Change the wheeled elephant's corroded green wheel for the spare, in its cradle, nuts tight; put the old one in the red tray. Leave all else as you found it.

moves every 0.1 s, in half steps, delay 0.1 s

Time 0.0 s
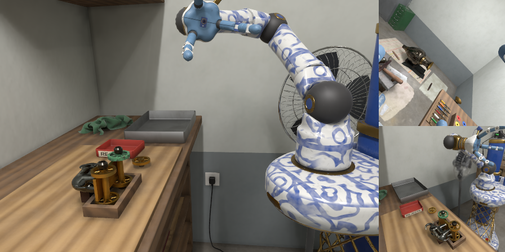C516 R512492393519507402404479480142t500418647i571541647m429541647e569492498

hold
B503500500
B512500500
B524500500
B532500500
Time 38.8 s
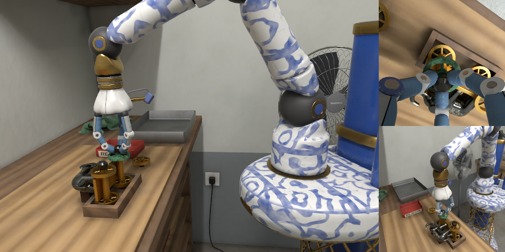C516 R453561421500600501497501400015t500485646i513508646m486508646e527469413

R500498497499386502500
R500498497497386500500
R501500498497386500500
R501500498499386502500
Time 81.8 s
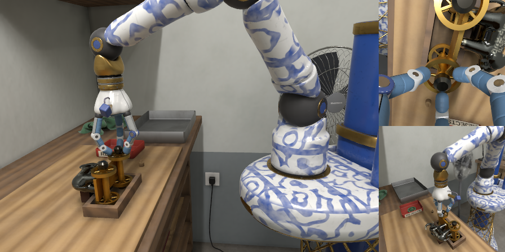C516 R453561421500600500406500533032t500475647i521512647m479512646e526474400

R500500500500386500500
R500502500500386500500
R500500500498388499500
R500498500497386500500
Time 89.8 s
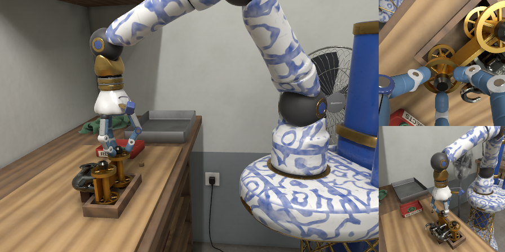C516 R453562421500600500403500474033t500475647i521512647m479512647e527472404

R500498500499388502500
R500498500499388502500
R500500500500388500500
R500500500500388500500e499496517
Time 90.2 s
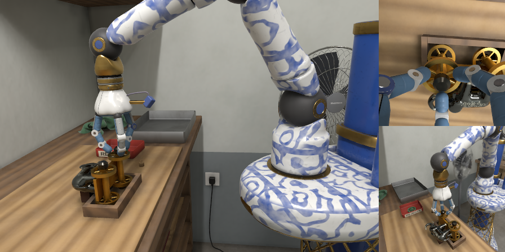C516 R453562421500600500454500411033t500475647i521512647m479512647e527470410

R501498498497388500500
R500498500497386500500
R499500502499386502500t500504500i497499500m503499500
R500500500499386502500t500506500i495498500m505497500
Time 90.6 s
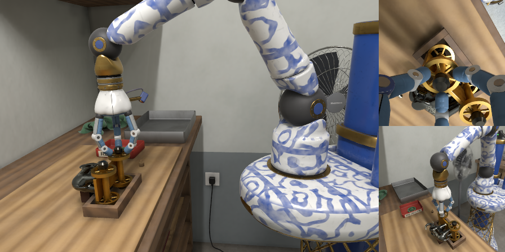C516 R453561421500600500534500406033t500476647i521512647m479512647e527469415

R501500498499388502500t500506500
R500500500499388502500t500506500i495497500m505497500e502498514
R500500500499396502500t500506500i495497500m505497500
R500500500499434502500t500506500m505497500
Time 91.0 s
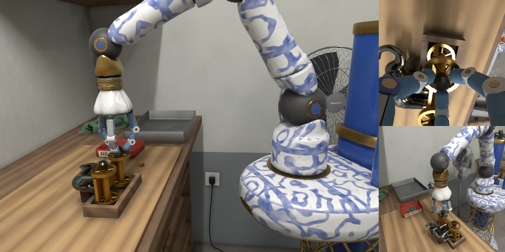C516 R452562421500600500592500460020t500482647i516510647m484509647e527468419

R500498500500474500500t500501499i500499500m505497500
Rt500505498i496497498m505497498
R501500498t500510495i489493494m511494494
Rt500515493i484491491m515492490
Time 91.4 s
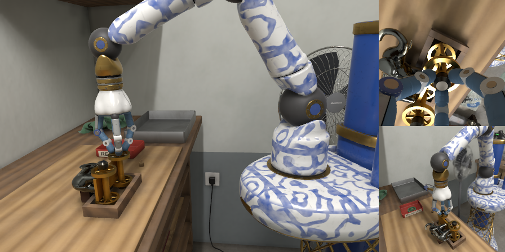C516 R452562421500600501598500480017t500483648i515509647m486508647e527468420

Rt500512495i487493493m512493493
R500498500500508500500t500514493i485492491m514492491
R503498500500544500500t500519490i479488486m521488486
R503498500500584500500t500521488i476487484m524486483
R501498498501604498500t500522488i475487483m525485482
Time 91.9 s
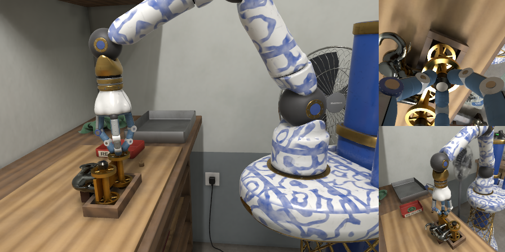C516 R452562421500600501594500467015t500485647i514508646m487508647e527468419

R501498498501610498500t500523487i474487482m526485481
R501498498501610498500e499504474
R503498500501610498500i473487482m525484481
R501498498501610498500
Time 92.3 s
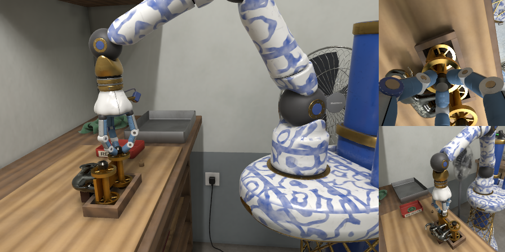C516 R452562421500600501544500410014t500485647i514507646m487508646e527469416

R501498498500610500500
R500498500500608500500
R500498500501608498500e499508474
R500498500501610498500
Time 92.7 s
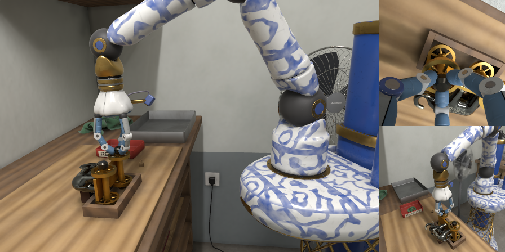C516 R453562421500600500467500406014t500485647i514507646m487508646e527469412

R500498500501610498500
R500498500500610500500i474488483
R500498500500608500500e499508472
R500498500500608500500
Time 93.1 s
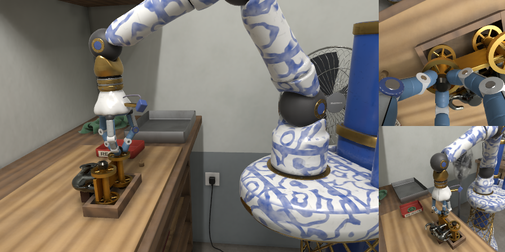C516 R453562421500600500409500458014t500485647i514507646m487508646e527471406

R500498500501610498500
R500498500501610498500
R500498500500610500500e497516468
R502498501500608500500
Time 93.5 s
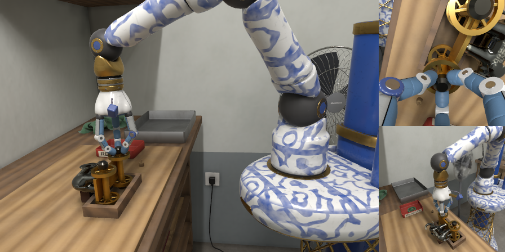C516 R453562421500600500407500536014t500485647i514508646m487508646e526473400

R500498500500608500500t500522488i473489483m525483481
R499498502501610498500
R500498503501610498500e494522465
R502498501500610500500
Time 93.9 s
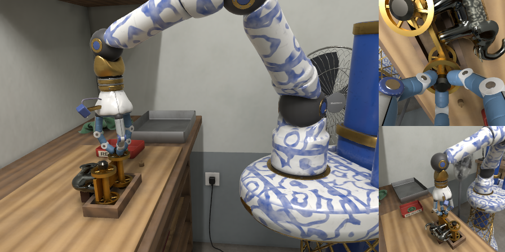C516 R453562421500600500461500592014t500485647i513508646m486508647e525477394

R502498501500608500500
R502498501501608498500e492530464
R502498501501606498500
R502498501500580500500
